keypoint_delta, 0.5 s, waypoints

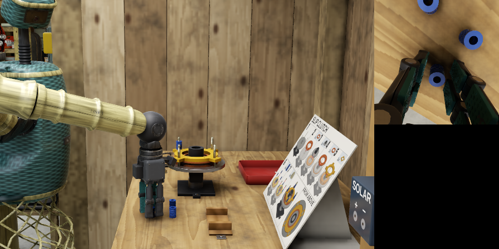R -96 486 1281, 0 100 0, 41 0 -91, 33. Base. Camera 512, 0 19 98, 100 -1 0

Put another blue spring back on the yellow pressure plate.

R500500500514499470487500530 B500500500
